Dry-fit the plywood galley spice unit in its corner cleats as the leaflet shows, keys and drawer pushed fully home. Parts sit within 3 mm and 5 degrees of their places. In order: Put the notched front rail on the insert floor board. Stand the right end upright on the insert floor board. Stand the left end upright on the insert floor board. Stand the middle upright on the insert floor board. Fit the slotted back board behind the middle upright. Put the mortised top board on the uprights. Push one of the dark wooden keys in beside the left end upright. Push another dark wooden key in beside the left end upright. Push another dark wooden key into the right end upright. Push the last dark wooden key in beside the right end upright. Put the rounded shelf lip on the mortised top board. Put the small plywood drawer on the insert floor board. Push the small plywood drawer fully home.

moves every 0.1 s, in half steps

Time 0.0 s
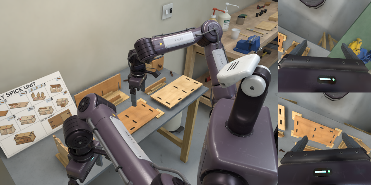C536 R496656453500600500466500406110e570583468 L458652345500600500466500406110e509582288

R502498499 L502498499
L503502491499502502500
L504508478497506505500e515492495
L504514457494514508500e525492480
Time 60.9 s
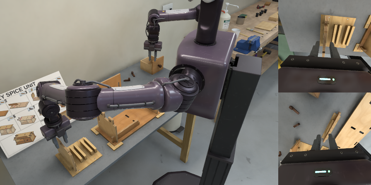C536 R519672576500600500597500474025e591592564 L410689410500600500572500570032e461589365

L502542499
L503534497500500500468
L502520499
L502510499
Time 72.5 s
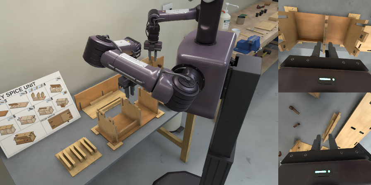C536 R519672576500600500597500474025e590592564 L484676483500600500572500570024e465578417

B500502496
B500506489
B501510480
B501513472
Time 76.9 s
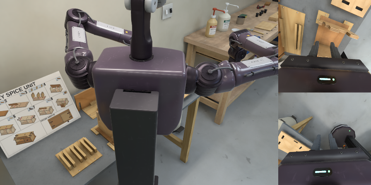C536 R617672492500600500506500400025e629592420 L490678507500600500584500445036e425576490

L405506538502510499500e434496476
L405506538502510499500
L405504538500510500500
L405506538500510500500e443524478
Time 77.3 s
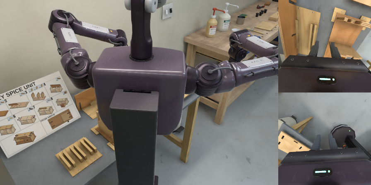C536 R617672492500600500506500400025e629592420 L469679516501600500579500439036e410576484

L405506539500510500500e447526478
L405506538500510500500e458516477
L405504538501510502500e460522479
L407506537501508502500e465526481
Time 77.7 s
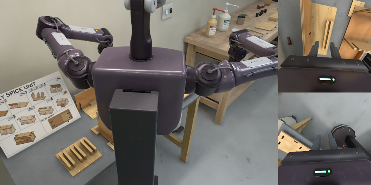C536 R617672492500600500506500400025e629592420 L448680525500600500574500433036e398581478

L414506535500508500500e474514483
L425504529502508499500
L446502521502506499500
L468500512
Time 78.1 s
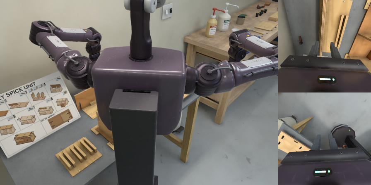C536 R617672492500600500506500400025e629592420 L433682531501600500571499429036e393584474

L487498504501502502500
hold
hold
L499500498
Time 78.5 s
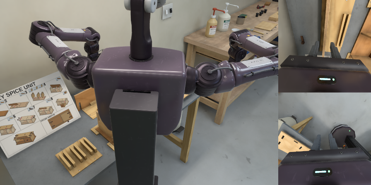C536 R617672492500600500506500400025e629592420 L430682533500600500570500428036e393584474

hold
L499506498
L499514498e502516508
L499528498e500526508
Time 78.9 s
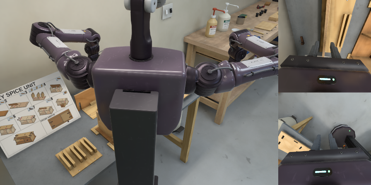C536 R617672492500600500506500400025e629592420 L431684533500600500570500428036e393585475

L499540496e504532511
L497546497
L499548496
L499544496
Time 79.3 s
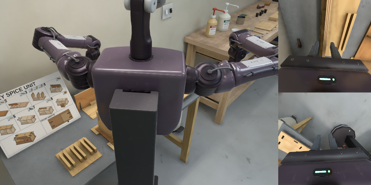C536 R617672492500600500506500400025e629592420 L431695532500600500570500428036e393591477

L499534498500500500464
L499520498
L499510498
L498504499
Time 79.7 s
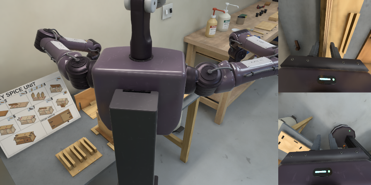C536 R617672492500600500506500400025e629592420 L431699533500600500570500428027e394594478

hold
hold
hold
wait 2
L499492498
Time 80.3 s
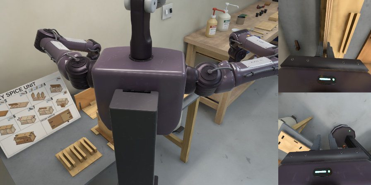C536 R617672492500600500506500400025e629592420 L431699533500600500570500428009e394594478

L499480498
L499462498
L499446496
L499426496
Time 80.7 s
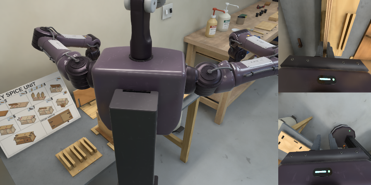C536 R617672492500600500506500400025e629592420 L431692533500600500570500428009e393591476

L499412496
L499402498
L499398498e503460491
L499394498e510448491
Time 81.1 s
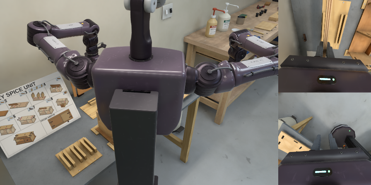C536 R617672492500600500506500400025e629592420 L430668533500600500570500428009e391583472

L499394498e517434488
L501394498e525424486
L501398496e527430485
L507426488e521450487
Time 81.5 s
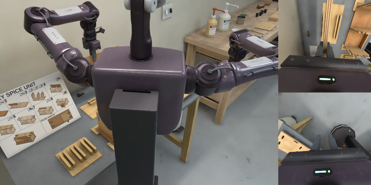C536 R617672492500600500506500400025e629592420 L431646532500600500570500428009e394568468

L516460476e515466489
L536492455e503484489
L557512434e491500492
L564522424e491506497
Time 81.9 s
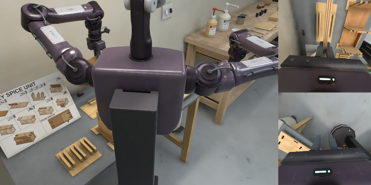C536 R617672492500600500506500400025e629592420 L441645521500600500570500428009e394564464

L566522421e496506501
L568522421e504504507
L568520421e510500512
L566522421e517496516
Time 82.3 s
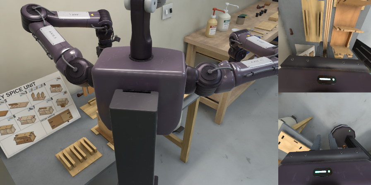C536 R617672492500600500506500400025e629592421 L456650504500600500570501428009e394565465

L564522424
L559526432
L546534446
L527544466
